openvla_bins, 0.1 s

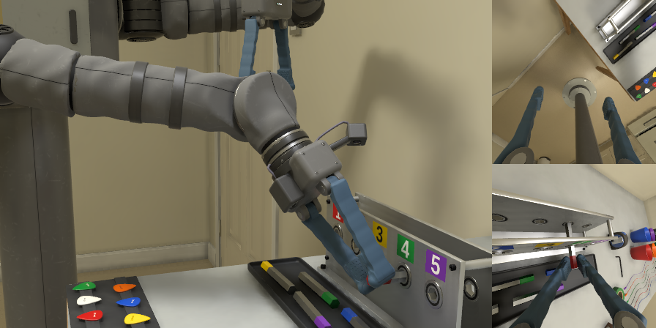R 146 128 639, 53 80 -28, 24 -46 -85, 12. L 37 -139 993, 0 98 18, -56 15 -82, 124. Camera 313, 0 -98 -18

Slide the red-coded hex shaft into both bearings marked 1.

128 128 128 128 128 128 1 128 128 128 128 128 128 255
